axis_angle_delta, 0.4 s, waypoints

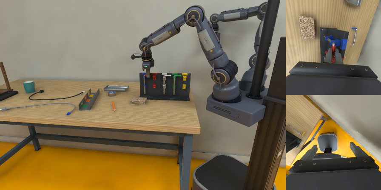R 412 -170 1151, 0 0 -100, 0 -100 0, 110. L 486 404 1025, 27 -26 -93, 66 -65 37, 10. Base. Camera -471 1102 1335, 77 -52 -36, -57 -82 -3

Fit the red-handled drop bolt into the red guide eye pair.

right position: 0.0 0.0 0.0
left position: -0.4 -0.5 15.3; rotation: 0.23 -0.88 -0.41 0.2; gripper: 0.0
base: 0.0 0.0 0.0
